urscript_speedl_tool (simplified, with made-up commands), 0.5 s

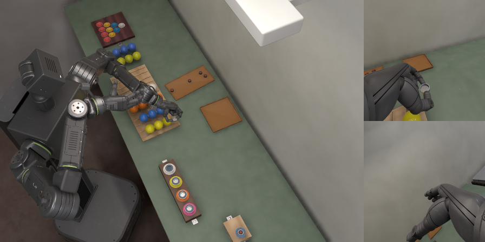R -221 1144 845, 35 28 89, 93 4 -38, 81, tips 13 -10 103, 18 89 104, 3 90 105, -11 90 102, -24 88 86. L -86 1631 1009, 23 84 -49, -90 0 -43, 9, tips 15 -24 90, 15 -54 92, 5 -37 56, -8 -35 50, -18 -34 45. Base. Camera 1729, -3 85 52, 100 3 0

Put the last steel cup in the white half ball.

right: speedl(in_tool([0.000, 0.000, -0.001, 0.00, 0.00, 0.00]), a=5)
right: rq_move(0)
right: set_thumb([0.000, 0.000, 0.000])
right: set_index([0.000, 0.000, 0.000])
right: set_middle([0.000, 0.000, 0.000])
right: set_ring([0.000, 0.000, 0.000])
right: set_little([0.000, 0.000, 0.000])
left: speedl(in_tool([0.169, 0.114, 0.116, -0.20, 0.00, 0.33]), a=5)
left: rq_move(239)
left: set_thumb([0.000, 0.000, 0.000])
left: set_index([0.000, 0.000, 0.000])
left: set_middle([0.000, 0.000, 0.000])
left: set_ring([0.000, 0.000, 0.000])
left: set_little([0.000, 0.000, 0.000])
set_base([0.000, 0.000, 0.000])
